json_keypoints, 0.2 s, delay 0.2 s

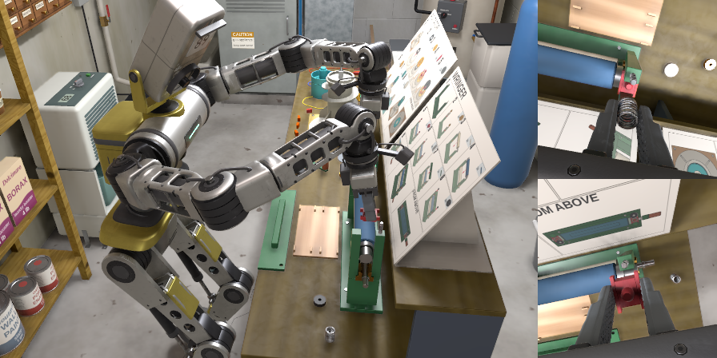R 559 -190 289, 21 1 -98, 8 -100 0, 28. L 535 127 289, 0 0 -100, -8 100 0, 21. Base. Camera 551 -1046 949, -19 80 -57, 98 21 -3
{"right": {"points": [534.3, -191.8, 406.3, 557.5, -166.1, 288.9, 561.2, -214.2, 289.0]}, "left": {"points": [535.3, 127.1, 408.7, 533.5, 147.3, 288.6, 536.6, 106.4, 288.7]}, "base": [0.0, 0.0, 0.000]}

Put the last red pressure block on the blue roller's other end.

{"right": {"points": [535.1, -193.3, 373.6, 558.2, -168.9, 256.2, 562.1, -213.9, 256.3]}, "left": {"points": [535.3, 127.1, 408.8, 533.6, 146.0, 288.7, 536.6, 107.7, 288.8]}}
